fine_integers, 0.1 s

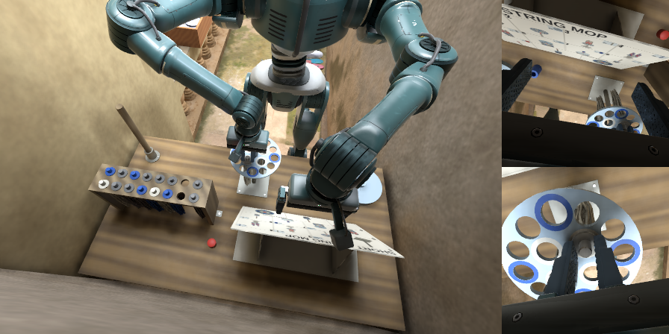R 405 -102 223, -2 0 -100, -1 -100 0, 20. L 608 58 373, 0 1 -100, 1 -100 -1, 110. Base. Camera 778 -46 841, -48 -6 -87, -15 99 2
40454,-10162,22300,31387,-125,-255,2014,60828,5839,37323,-31341,-161,-31,11000,0,0,0

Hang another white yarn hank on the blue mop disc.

40509,-10178,24606,31392,-122,-246,2014,60826,5845,37327,-31341,-161,-30,11000,-13,3,0
